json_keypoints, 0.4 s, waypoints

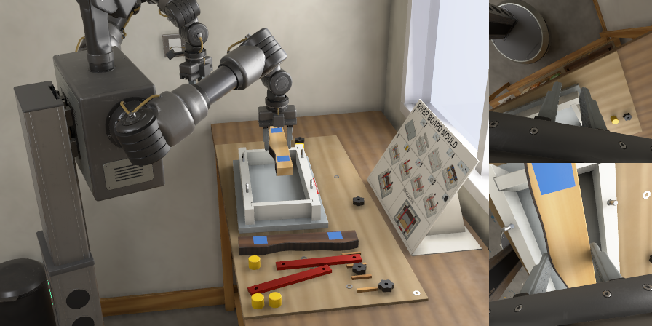R 554 47 1032, 0 0 -100, 93 -36 0, 57. L 396 292 1136, 0 0 -100, 85 53 0, 29. Base. Camera -255 -1592 1904, 35 82 -45, 91 -41 -4
{"right": {"points": [553.6, 47.0, 1152.2, 517.9, 60.6, 1032.2, 589.4, 33.0, 1032.3]}, "left": {"points": [396.5, 292.3, 1255.6, 417.1, 304.9, 1135.6, 375.7, 279.2, 1135.7]}, "base": [0.0, 0.0, 0.000]}

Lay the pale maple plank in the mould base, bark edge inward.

{"right": {"points": [556.9, -6.9, 1102.1, 525.9, 4.8, 982.0, 588.1, -19.2, 982.1]}, "left": {"points": [396.0, 292.6, 1255.7, 416.7, 305.2, 1135.7, 375.3, 279.4, 1135.8]}}
